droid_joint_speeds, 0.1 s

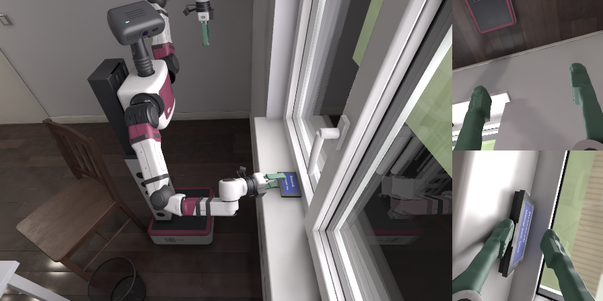R joints 10 46 81 -85 37 -133, 553 -327 966, 85 41 -34, 38 -3 92, 37. L joints 16 147 100 -32 97 -170, 268 288 1272, 0 0 -100, 0 100 0, 100. Torso joints 749. Camera 414 -874 1675, -6 71 -70, 100 3 -6

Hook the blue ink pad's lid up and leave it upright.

[0.14, 0.02, -0.31, 0.41, 0.33, 0.24, 0.64, 0.02, -0.03, 0.01, -0.02, 0.02, 0.01, 0.00, 0.000]
